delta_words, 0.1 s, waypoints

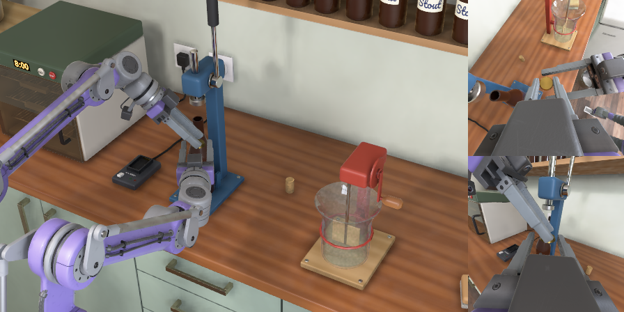R -126 1017 1465, -2 5 100, 100 0 2, 48. L -126 1001 1470, 65 76 -5, -8 0 -100, 28. Camera 1264, -2 58 81, 100 4 0

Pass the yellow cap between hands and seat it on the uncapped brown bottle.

R right 1 down 1 tipaway 0 close 48 L near 1 close 28
